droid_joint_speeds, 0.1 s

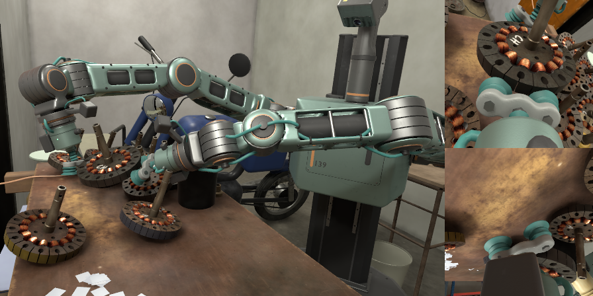R joints 119 28 2 37 -30 -95 77, 647 -449 754, -15 30 -94, -93 -37 3, 40. L joints 106 -16 69 53 7 -19 135, 608 -330 775, 18 -89 -42, -87 -34 35, 40. Torso joints 325. Camera 1103 121 995, -86 -45 -24, -48 88 6

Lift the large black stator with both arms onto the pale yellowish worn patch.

[-0.03, 0.01, -0.15, 0.10, -0.05, 0.15, -0.02, 0.00, -0.12, -0.07, -0.04, -0.02, -0.06, 0.10, -0.08, 0.00, 0.001]
